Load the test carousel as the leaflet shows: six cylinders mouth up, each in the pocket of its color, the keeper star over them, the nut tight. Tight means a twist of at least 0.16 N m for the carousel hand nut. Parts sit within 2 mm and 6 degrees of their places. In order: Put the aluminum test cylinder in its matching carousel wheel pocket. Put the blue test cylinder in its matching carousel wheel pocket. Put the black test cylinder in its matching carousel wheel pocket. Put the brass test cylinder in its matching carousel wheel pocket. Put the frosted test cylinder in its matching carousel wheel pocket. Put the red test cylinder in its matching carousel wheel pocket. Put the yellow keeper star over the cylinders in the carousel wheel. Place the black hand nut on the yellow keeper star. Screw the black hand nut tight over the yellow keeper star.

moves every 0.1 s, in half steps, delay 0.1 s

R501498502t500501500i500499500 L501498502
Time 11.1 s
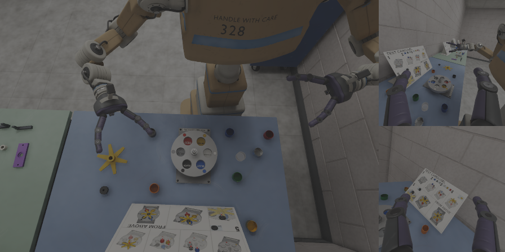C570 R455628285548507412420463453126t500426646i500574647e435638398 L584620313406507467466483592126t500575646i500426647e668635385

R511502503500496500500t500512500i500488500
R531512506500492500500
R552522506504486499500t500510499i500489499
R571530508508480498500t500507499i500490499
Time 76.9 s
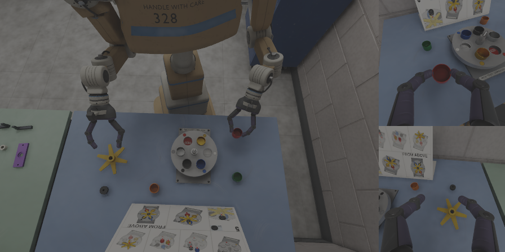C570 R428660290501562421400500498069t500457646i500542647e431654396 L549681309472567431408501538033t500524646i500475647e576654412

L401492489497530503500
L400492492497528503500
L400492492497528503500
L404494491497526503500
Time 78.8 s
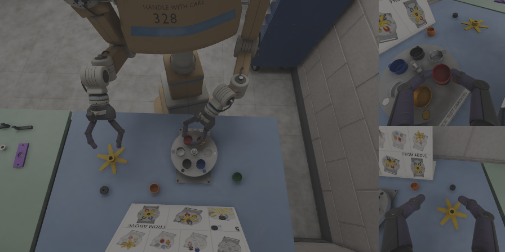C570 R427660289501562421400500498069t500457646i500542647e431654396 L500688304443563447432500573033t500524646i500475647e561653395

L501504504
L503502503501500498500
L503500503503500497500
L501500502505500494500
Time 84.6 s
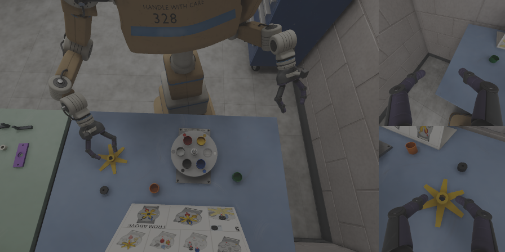C570 R413693289530571437410500456056t500464646i500536647e390646388 L601660330533561428409500458069t500543646i500458647e553654425

R506532492500500500500t500505500i500495500
R506530492t500505500i500495500
R505522494t500505500i500495500
R506514498t500505500i500495500
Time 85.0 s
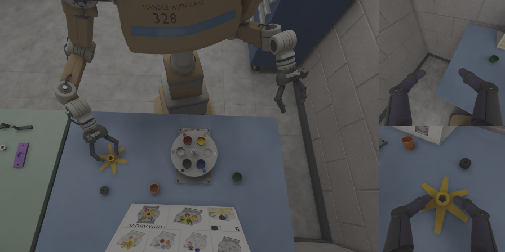C570 R414700287531572437410500456045t500470646i500531647e392648386 L601660330533561428409500458069t500543646i500458647e552654424

R504504501t500505500i500495500
Rt500505500i500495500
R501498502t500505500i500495500
Rt500505500i500494500
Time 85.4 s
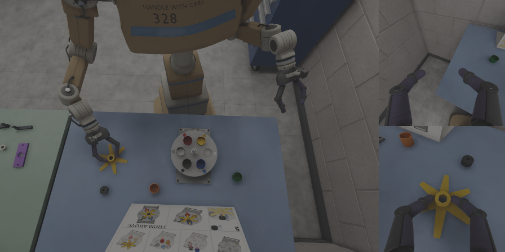C570 R415702287531572437410500456032t500476646i500525647e393648386 L601660330533561428409500458069t500543646i500458647e552654424

Rt500501500i500498500
Rt500505498i500491497
Rt500510496i500484494
Rt500513495i500480492
R501494502
R501480502t500513495i500480493
R502464501i500481493
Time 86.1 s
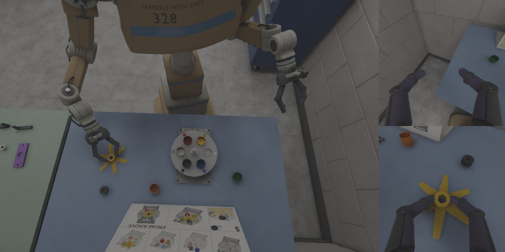C570 R415703287531572437410500456026t500479646i500522646e394648386 L601660330533561428409500458069t500543646i500458647e552654424

R511446501500498500500
R525434499
R550438494500496500500
R578448490500492500500
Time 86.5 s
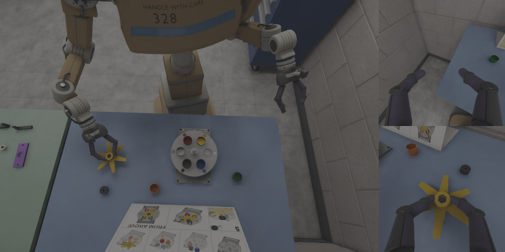C570 R417692286531572437410500456026t500479645i500522646e391647385 L601660330533561428409500458069t500543646i500458647e552654424

R597462488500492500500
R600472487500494500500
R602476487499494498500
R601480489499494498500
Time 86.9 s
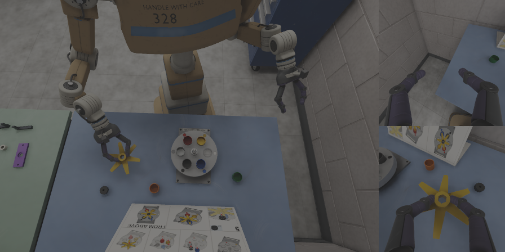C570 R436684284533572439412500452026t500479645i500522646e397650377 L601660330533561428409500457069t500543646i500458647e552654424

R602480493500494500500
R601478497
R603478503500496500500
R603478509
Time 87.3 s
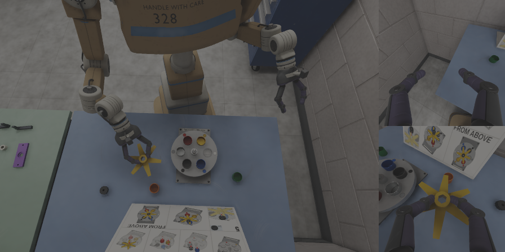C570 R461680282536572441414500448026t500479645i500522646e413654370 L601660330533561428409500457069t500543646i500458647e552654424

R601478516499496498500
R598478521
R600478527
R598480528498498501500
